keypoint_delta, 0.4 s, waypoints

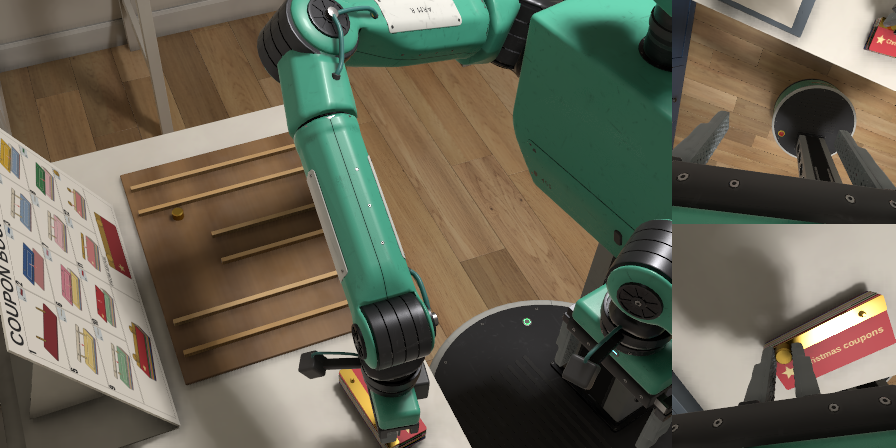R 62 1017 562, 0 100 1, -19 -1 98, 17. L 282 826 492, 0 100 0, -55 0 84, 110. Base. Camera 1059, 0 75 66, 100 0 0

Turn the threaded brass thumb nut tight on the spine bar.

R500504501488500506511500494 L500500500 B500500500
